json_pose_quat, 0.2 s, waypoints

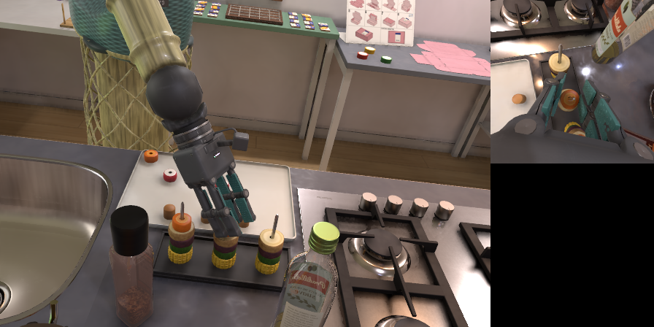R 1026 -144 115, 49 29 -82, 51 -86 0, 33. Base. Camera 1476 -419 592, -70 44 -56, 46 88 11
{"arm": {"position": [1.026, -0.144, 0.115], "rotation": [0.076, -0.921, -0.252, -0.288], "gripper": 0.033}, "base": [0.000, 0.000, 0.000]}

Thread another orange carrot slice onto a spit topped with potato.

{"arm": {"position": [1.026, -0.144, 0.114], "gripper": 0.048}}
